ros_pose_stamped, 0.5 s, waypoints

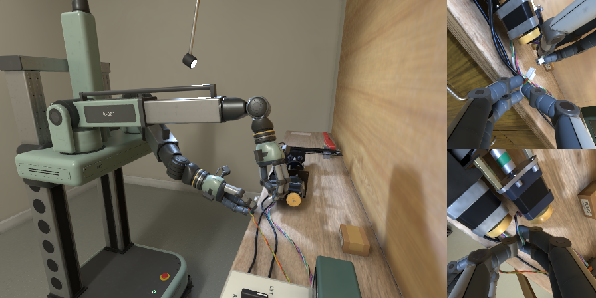R 759 -213 918, 28 -22 -93, 77 -53 35, 0, tips 0 -2 144, 12 1 146, -12 2 145. L 689 -230 881, 93 -6 -35, 26 -55 79, 0, tips 0 9 146, 12 -6 148, -12 -4 147. Camera 813 -854 1224, -30 92 -27, 95 31 0
right_pose: {position: {x: 0.7587, y: -0.2130, z: 0.9177}, orientation: {x: 0.870, y: 0.458, z: 0.072, w: 0.166}}
right_gripper: {position: 0.0000}
right_thumb: {thumb_x: 0.0000, thumb_y: -0.0023, thumb_z: 0.1440}
right_index: {index_x: 0.0115, index_y: 0.0007, index_z: 0.1460}
right_middle: {middle_x: -0.0115, middle_y: 0.0015, middle_z: 0.1454}
left_pose: {position: {x: 0.6894, y: -0.2295, z: 0.8806}, orientation: {x: 0.732, y: 0.372, z: 0.490, w: 0.292}}
left_gripper: {position: 0.0000}
left_thumb: {thumb_x: 0.0000, thumb_y: 0.0086, thumb_z: 0.1461}
left_index: {index_x: 0.0115, index_y: -0.0058, index_z: 0.1476}
left_middle: {middle_x: -0.0115, middle_y: -0.0043, middle_z: 0.1471}

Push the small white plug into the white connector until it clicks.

right_pose: {position: {x: 0.7584, y: -0.2127, z: 0.9176}, orientation: {x: 0.870, y: 0.458, z: 0.071, w: 0.166}}
right_thumb: {thumb_x: 0.0000, thumb_y: 0.0052, thumb_z: 0.1405}
right_index: {index_x: 0.0115, index_y: -0.0072, index_z: 0.1420}
right_middle: {middle_x: -0.0115, middle_y: -0.0054, middle_z: 0.1422}
left_pose: {position: {x: 0.6792, y: -0.2370, z: 0.8666}, orientation: {x: 0.750, y: 0.398, z: 0.459, w: 0.262}}
left_thumb: {thumb_x: 0.0000, thumb_y: 0.0023, thumb_z: 0.1435}
left_index: {index_x: 0.0115, index_y: -0.0004, index_z: 0.1451}
left_middle: {middle_x: -0.0115, middle_y: 0.0009, middle_z: 0.1446}
